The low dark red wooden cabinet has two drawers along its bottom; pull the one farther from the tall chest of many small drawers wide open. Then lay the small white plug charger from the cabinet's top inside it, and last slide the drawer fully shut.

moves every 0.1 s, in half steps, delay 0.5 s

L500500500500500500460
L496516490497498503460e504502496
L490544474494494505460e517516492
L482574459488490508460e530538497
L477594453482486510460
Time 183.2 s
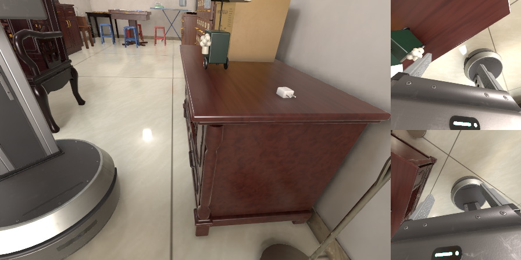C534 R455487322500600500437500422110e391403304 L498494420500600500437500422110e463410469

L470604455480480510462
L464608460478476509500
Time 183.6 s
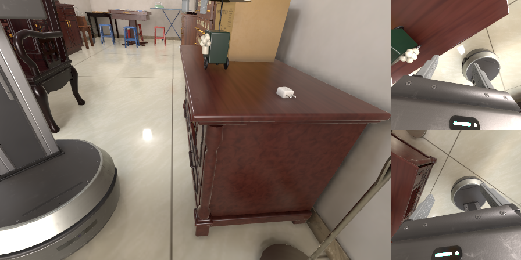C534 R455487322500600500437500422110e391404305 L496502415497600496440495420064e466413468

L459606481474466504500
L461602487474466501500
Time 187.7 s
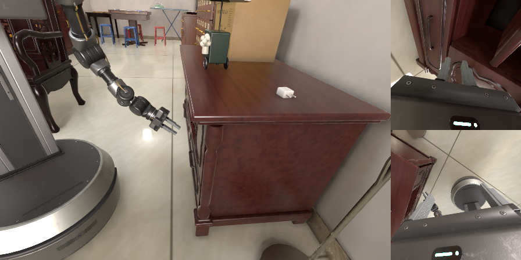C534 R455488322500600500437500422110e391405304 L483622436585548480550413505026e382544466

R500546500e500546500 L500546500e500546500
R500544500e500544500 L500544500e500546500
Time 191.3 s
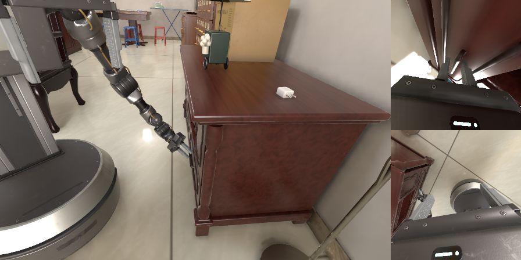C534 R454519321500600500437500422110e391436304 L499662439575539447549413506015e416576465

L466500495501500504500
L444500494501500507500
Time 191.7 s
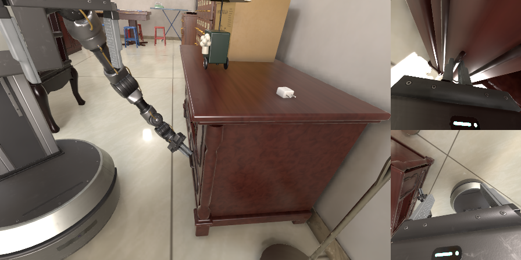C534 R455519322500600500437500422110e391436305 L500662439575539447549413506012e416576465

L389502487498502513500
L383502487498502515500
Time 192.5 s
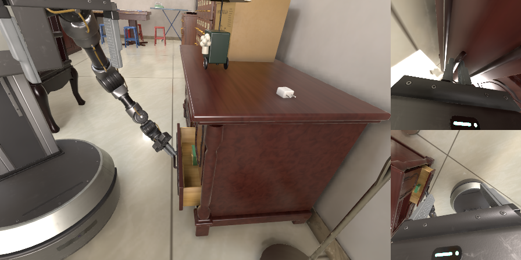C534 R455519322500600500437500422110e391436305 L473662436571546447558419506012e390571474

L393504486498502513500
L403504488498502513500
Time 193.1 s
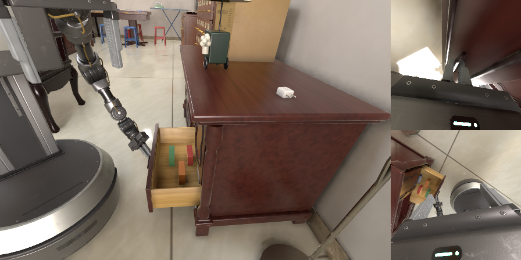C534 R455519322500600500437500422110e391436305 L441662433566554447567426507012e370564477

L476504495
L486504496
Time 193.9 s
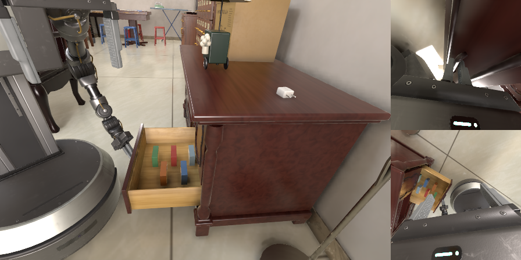C534 R455519321500600500437500422110e391436305 L423662431562557446571430508012e361560477

L493368495499502499500e459406559
L514388453499506499500e475440536
L534420400494508497500e497492506
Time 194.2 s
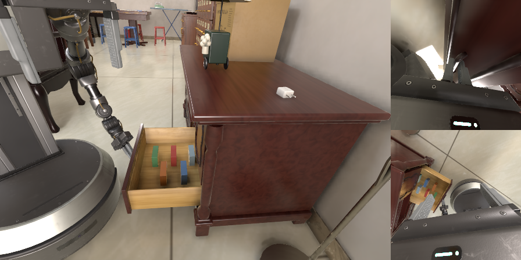C534 R455519321500600500437500422110e391436304 L423662431562557446571430508012e361560477

L540444368496510498500
L546450359496510498500
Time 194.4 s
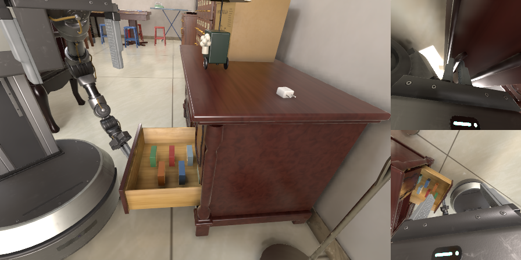C534 R455519322500600500437500422110e391436305 L419659430561558446573432508023e357554481

L548452362499510499500
L549452367500510497500
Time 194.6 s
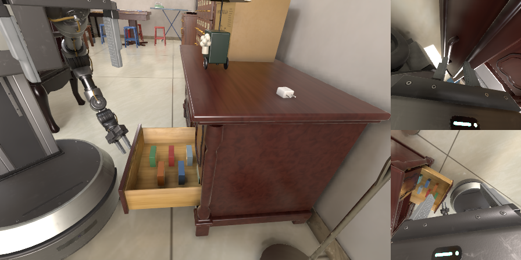C534 R454519321500600500437500422110e391436304 L418646430560559446573432507046e354546485

L552448370501510499500
L554444371501508499500
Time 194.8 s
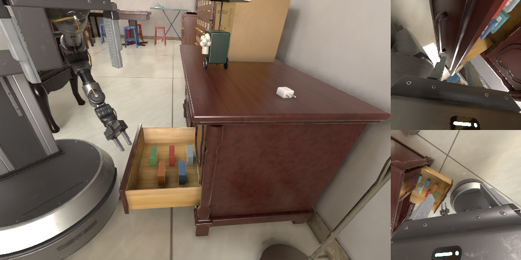C534 R455519322500600500437500422110e391436304 L422639419559557443573432506046e355549484

L558440376504506499500
L560436379504506499500
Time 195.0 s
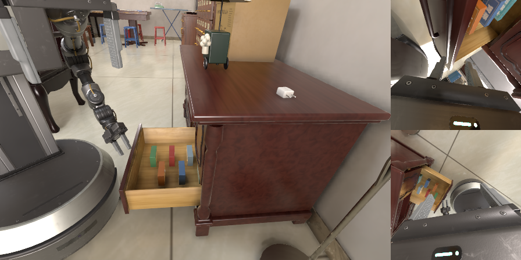C534 R455519321500600500437500422110e391436304 L427634405557557440573431504046e356554480

L566432382506506500500
L570430386506504500500
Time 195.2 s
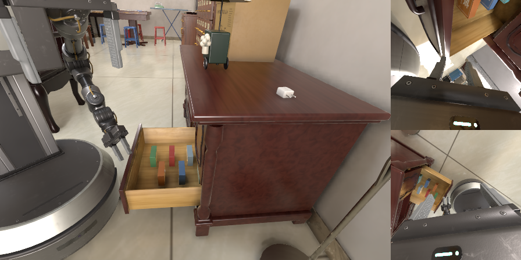C534 R455519322500600500437500422110e391436305 L432630392555556439572431502046e359560474

L574426391507502499500
L578422398508502500500
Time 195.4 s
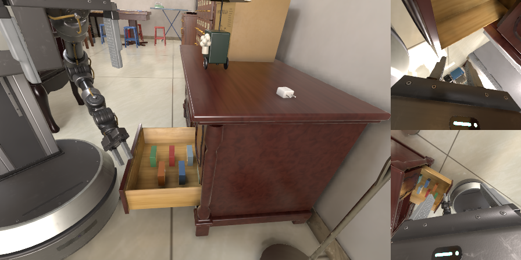C534 R455519322500600500437500422110e391436305 L438624379554557438572430499046e362567467

L581422405508500503500
L587418411508500503500e590530357
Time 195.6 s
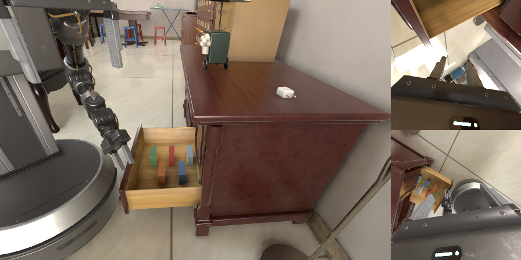C534 R455519321500600500437500422110e391436305 L444618367553558438572430496046e367574457

L591416418507498502500e602516360
L595414426508498503500e634504380
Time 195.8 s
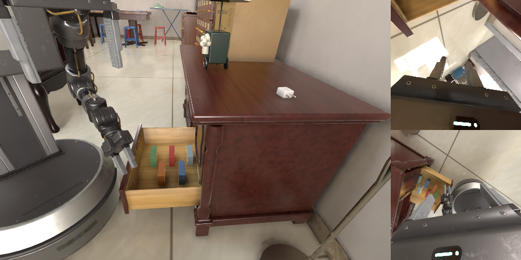C534 R455519322500600500437500422110e391436305 L451611356552559438572430494046e373581445

L600414432507498505500e657488399
L605414440505496506500
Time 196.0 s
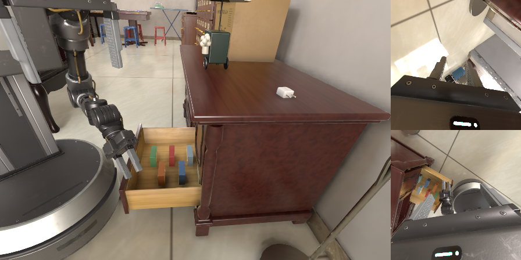C534 R455519321500600500437500422110e391436304 L459603346552561440572431491046e381585432

L609412450505496506500
L613410458504496507500
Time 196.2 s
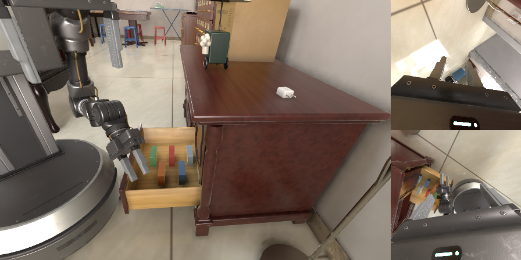C534 R455519321500600500437500422110e391436304 L468595337551563442572432490046e391587418

L616412468502494509500
L620412475501492510500
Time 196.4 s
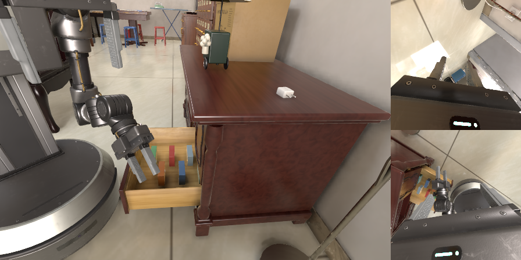C534 R455519321500600500437500422110e391436304 L477586330551565444573433489046e406587407

L621416488499492511500
L623416497499492511500
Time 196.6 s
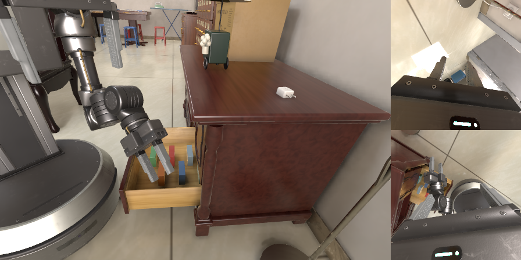C534 R455519322500600500437500422110e391436304 L488578324550567445575434489046e420583398

L624420507499492514500
L627422518498490515500
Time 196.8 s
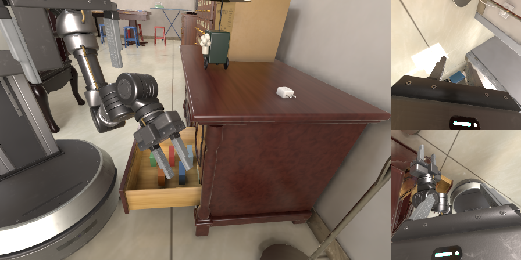C534 R455519321500600500437500422110e391436304 L499569320549569447577437489046e429576387

L626428532496488517500
L627432545496488517500
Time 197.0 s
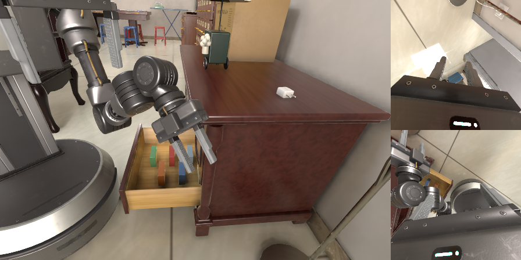C534 R455519321500600500437500422110e391436304 L511561318548571448579440491046e439568379

L623440562498486518500
L618446577499486520500
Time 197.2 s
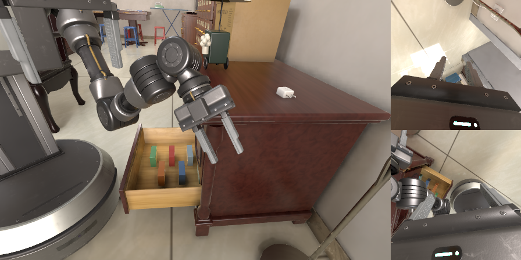C534 R455519321500600500437500422110e391436304 L523553318546573449582443493046e448558372

L608458596503484521500
L600466611504482523500
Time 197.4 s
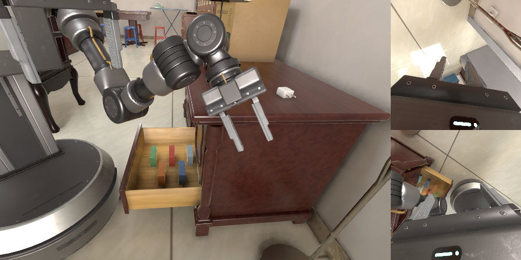C534 R455519321500600500437500422110e391436304 L536545320543575450586448496046e457547369

L584480629510480523500
L565492641513480523500
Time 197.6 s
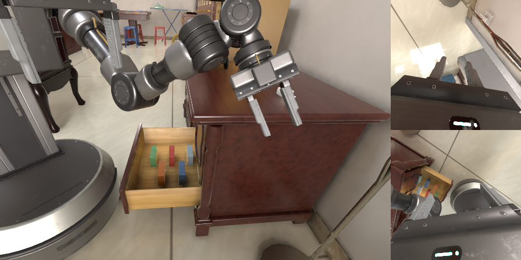C534 R455519321500600500437500422110e391436304 L548539324540577450589454500046e467535369

L544504654519480521500
L526512657522482521500
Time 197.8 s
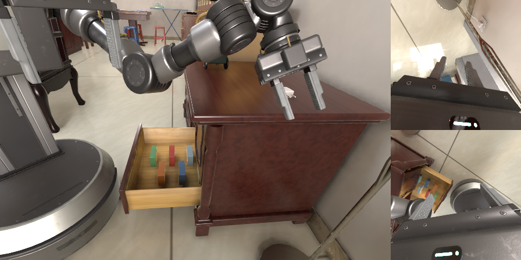C534 R455519321500600500437500422110e391436304 L559534332536580452592461504046e475524373

L506520653526484520500
L495524644527486518500
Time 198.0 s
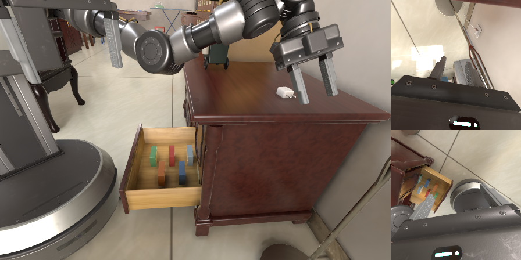C534 R455519321500600500437500422110e391436304 L568530343532583455595469509046e483513381

L488524618523488514500
L488518586518492511500
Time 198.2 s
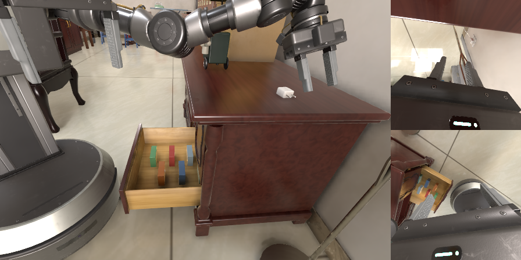C534 R455519321500600500437500422110e391436304 L574530357527588461596476514046e488506389

L490508546
L495502518504498502500
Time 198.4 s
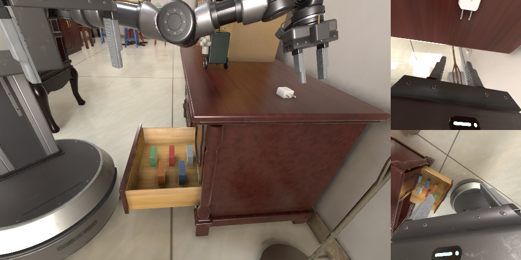C534 R455519322500600500437500422110e391436304 L576531373523592470597482517046e490504397

hold
hold
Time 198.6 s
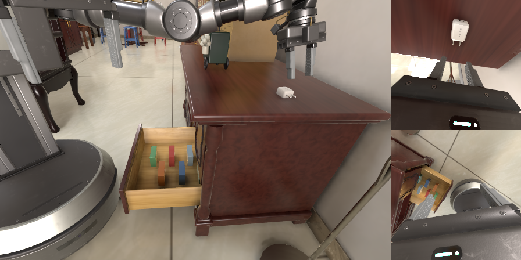C534 R455519322500600500437500422110e391436304 L575534387519596479597486520046e492505403

L500522492500500500516
L501546483
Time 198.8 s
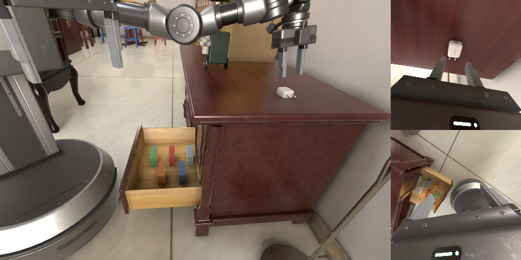C534 R455519322500600500437500422110e391436304 L574535394516597484597488522046e492506406

L502558482501502501500e492530491
L505554488e495520494
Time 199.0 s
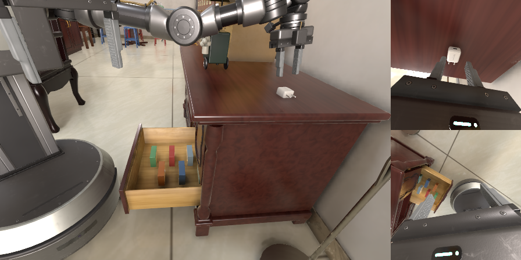C534 R455519321500600500437500422110e391436304 L573536395516598485597488523046e492507406

L506540495e496514498
L504530496e497506497
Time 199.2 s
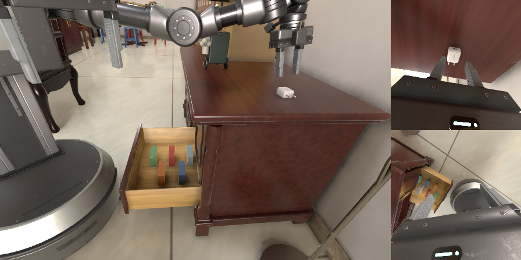C534 R455519321500600500437500422110e391436304 L573536395516598485597488523046e492507406

L503516497
hold
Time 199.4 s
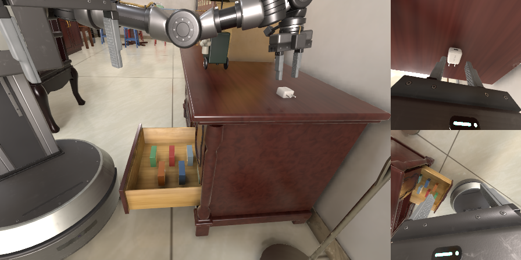C534 R455519322500600500437500422110e391436304 L573541393516598485597488522057e491510405

hold
hold
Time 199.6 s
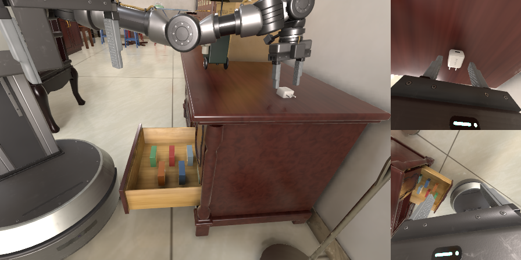C534 R455519322500600500437500422110e391436304 L574546392515598486597488522062e491511405

hold
L499500499500500500460
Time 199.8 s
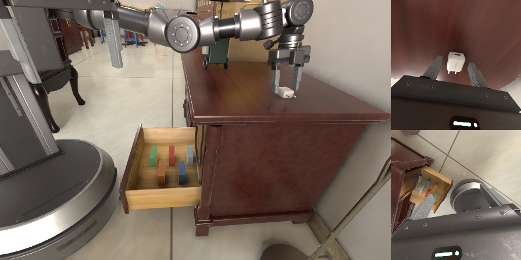C534 R455519322500600500437500422110e391436304 L574549392515598486597488522062e491511405

L499500499500500500460
L500500500500500500460
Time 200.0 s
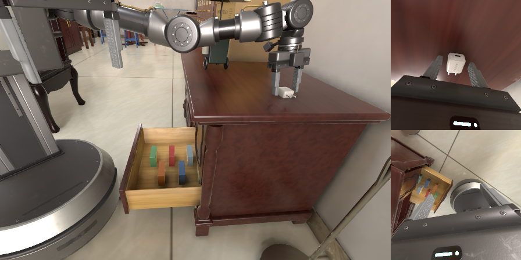C534 R455519322500600500437500422110e391436304 L574549392515598486597488522062e491511405

L500498500500500500460
L500498500500500500462
hold
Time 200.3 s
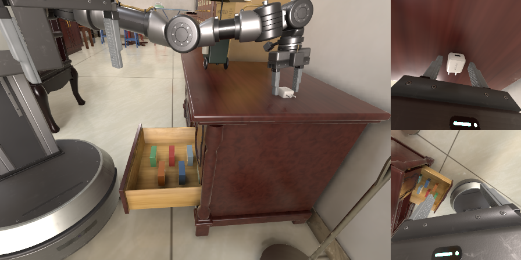C534 R455519322500600500437500422110e391436304 L574549392515598486597488522062e491511405

hold
hold
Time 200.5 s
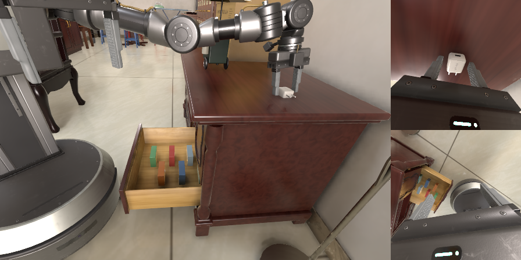C534 R455519321500600500437500422110e391436304 L574549392515598486597488522045e491512404

L500474500
L497450494501498499500
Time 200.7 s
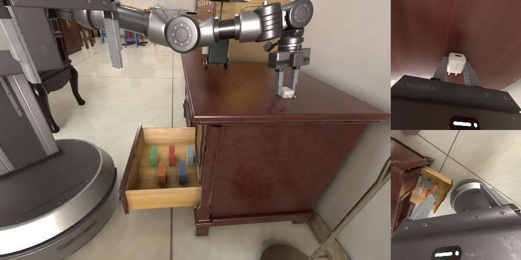C534 R455519322500600500437500422110e391436304 L574549392515598486597488522036e491511404

L493442466503496497500
L485456430504492496500
L480478403504490496500
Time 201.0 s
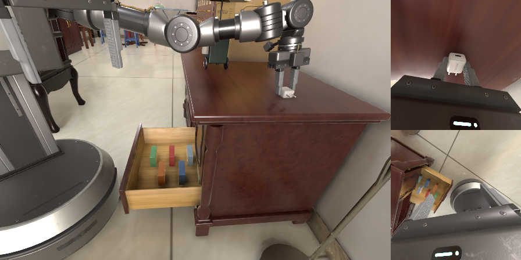C534 R455519322500600500437500422110e391436304 L574549392515598486597488522036e491511404

L474494394505488493500
L467504392505488493500
